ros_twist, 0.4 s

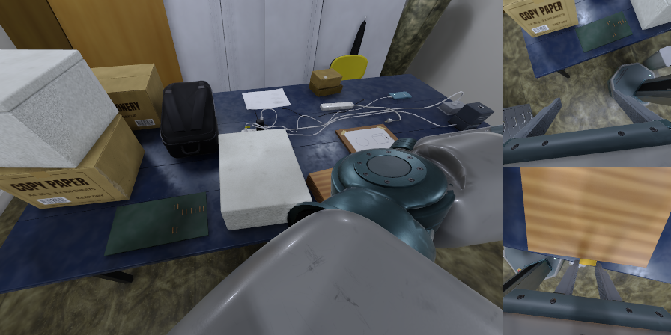R 24 -582 815, -12 7 -99, -48 -88 0, 40. L 372 414 1114, 21 -22 -95, -71 -70 0, 128. Base. Head -45 52. Camera 104 -53 1450, 44 -44 -78, -70 -71 0

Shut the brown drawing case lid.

right_twist: {linear: {x: 0.000, y: 0.000, z: 0.000}, angular: {x: 0.00, y: 0.00, z: 0.00}}
right_gripper: {position: 0.050}
left_twist: {linear: {x: 0.000, y: 0.000, z: 0.000}, angular: {x: 0.00, y: 0.00, z: 0.00}}
left_gripper: {position: 0.128}
cmd_vel: {linear: {x: 0.000, y: 0.000}, angular: {z: 0.000}}
head: {pan: 0.00, tilt: 0.00}
